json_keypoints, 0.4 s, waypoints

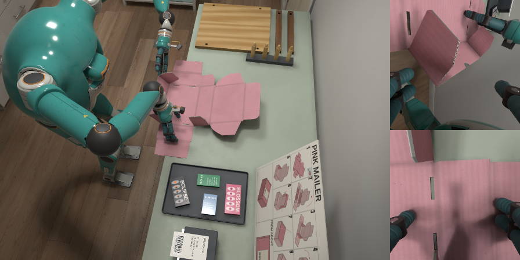R 477 -127 20, 27 -2 -96, 2 -100 3, 101, tips 0 -60 145, 12 58 147, -12 59 146. L 367 108 85, -1 -87 -49, 5 -49 87, 100, tips 0 59 146, 12 -58 147, -12 -58 147. Base. Camera 692 -752 1095, -11 50 -86, 99 16 -3
{"right": {"points": [444.3, -124.5, 135.9, 475.4, -66.6, 18.7, 477.9, -187.6, 22.1], "thumb": [0.0, -59.6, 145.1], "index": [11.5, 58.2, 146.6], "middle": [-11.5, 59.1, 146.4]}, "left": {"points": [367.8, 212.1, 144.2, 369.4, 78.1, 137.3, 364.0, 137.1, 33.1], "thumb": [0.0, 59.1, 145.5], "index": [11.5, -58.2, 146.7], "middle": [-11.5, -57.5, 146.9]}, "base": [0.0, 0.0, 0.000]}

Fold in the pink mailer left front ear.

{"right": {"points": [444.9, -126.9, 125.9, 475.3, -75.4, 9.0, 477.7, -181.5, 11.2], "thumb": [0.0, -54.6, 147.1], "index": [11.5, 57.9, 146.6], "middle": [-11.5, 46.5, 148.4]}, "left": {"points": [342.3, 173.1, 145.9, 354.4, 39.9, 137.4, 349.0, 99.2, 34.3], "thumb": [0.0, 59.7, 146.2], "index": [11.5, -57.7, 146.3], "middle": [-11.5, -58.4, 146.5]}, "base": [-0.1, -0.5, -0.001]}
